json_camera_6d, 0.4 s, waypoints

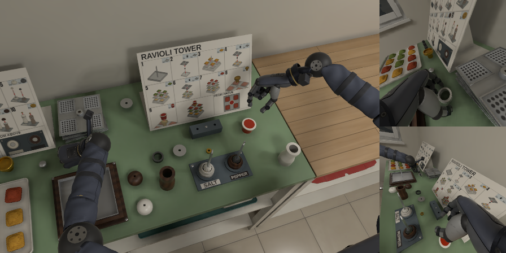R 221 -67 1007, -29 79 54, -87 -45 20, 16, tips 15 25 124, 15 69 126, 6 43 74, -10 40 66, -21 39 59. L -404 94 1081, -15 20 97, 97 -16 18, 34, tips 15 -13 124, 15 -80 125, 6 -44 74, -10 -40 66, -21 -39 59. Base. Camera 1015, 7 -52 -85
{"right": {"position": [0.221, -0.067, 1.007], "rotation": [-0.404, 0.413, -0.816, -0.868, -0.454, 0.200], "gripper": 0.016, "thumb": [0.015, 0.025, 0.124], "index": [0.015, 0.069, 0.126], "middle": [0.006, 0.043, 0.074], "ring": [-0.010, 0.040, 0.066], "little": [-0.021, 0.039, 0.059]}, "left": {"position": [-0.404, 0.094, 1.081], "rotation": [-0.192, -0.967, 0.169, 0.970, -0.161, 0.180], "gripper": 0.034, "thumb": [0.015, -0.013, 0.124], "index": [0.015, -0.080, 0.125], "middle": [0.006, -0.044, 0.074], "ring": [-0.010, -0.040, 0.066], "little": [-0.021, -0.039, 0.059]}, "base": [0.000, 0.000, 0.000]}

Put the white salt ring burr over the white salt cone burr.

{"right": {"position": [0.222, -0.067, 1.007], "rotation": [-0.404, 0.413, -0.817, -0.868, -0.454, 0.200], "gripper": 0.015, "thumb": [0.015, 0.025, 0.124], "index": [0.015, 0.068, 0.126], "middle": [0.006, 0.043, 0.074], "ring": [-0.010, 0.040, 0.066], "little": [-0.021, 0.039, 0.059]}, "left": {"position": [-0.405, 0.094, 1.081], "rotation": [-0.192, -0.967, 0.168, 0.970, -0.162, 0.180], "gripper": 0.026, "thumb": [0.015, -0.018, 0.124], "index": [0.015, -0.075, 0.125], "middle": [0.006, -0.043, 0.074], "ring": [-0.010, -0.040, 0.066], "little": [-0.021, -0.039, 0.060]}, "base": [0.000, 0.000, 0.000]}
